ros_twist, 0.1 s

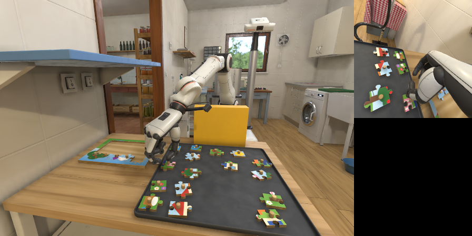R 753 -287 58, 6 -3 -100, 78 -62 6, 9, tips 24 45 155, 25 89 157, 9 62 105, -14 57 94, -30 56 84. Base. Camera 1303 -128 377, -95 -18 -26, -19 98 -1

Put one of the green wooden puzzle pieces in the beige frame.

twist: {linear: {x: -0.046, y: 0.096, z: -0.004}, angular: {x: 0.00, y: -0.01, z: -1.03}}
gripper: {position: 0.009}
thumb: {thumb_x: 0.000, thumb_y: 0.000, thumb_z: 0.000}
index: {index_x: 0.000, index_y: 0.000, index_z: 0.000}
middle: {middle_x: 0.000, middle_y: 0.000, middle_z: 0.000}
ring: {ring_x: 0.000, ring_y: 0.000, ring_z: 0.000}
little: {little_x: 0.000, little_y: 0.000, little_z: 0.000}
cmd_vel: {linear: {x: 0.000, y: 0.000}, angular: {z: 0.00}}
